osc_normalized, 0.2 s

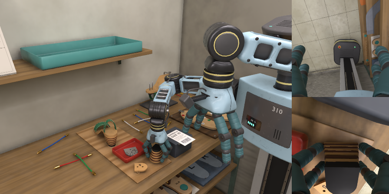R 389 -290 31, 0 0 -100, -53 85 0, 56, tips 19 -35 131, 19 37 131, -19 35 131, -19 -33 131. L 503 108 375, 0 0 -100, 0 -100 0, 112, tips 19 66 131, 19 -66 131, -19 -66 131, -19 66 131. Base. Camera 859 436 675, -46 -80 -39, -87 50 0

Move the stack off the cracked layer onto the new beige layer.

[0.000, 0.000, 0.000, 0.000, 0.000, 0.000, -0.21, -0.003, -0.014, 0.000, 0.000, 0.004, 0.000, 0.000, 0.015, 0.000, 0.000, -0.023, 0.000, 0.000, 0.000, 0.000, 0.000, 0.000, 0.000, -1.00, 0.000, 0.000, 0.000, 0.000, 0.000, 0.000, 0.000, 0.000, 0.000, 0.000, 0.000, 0.000, 0.000, 0.000, 0.000]
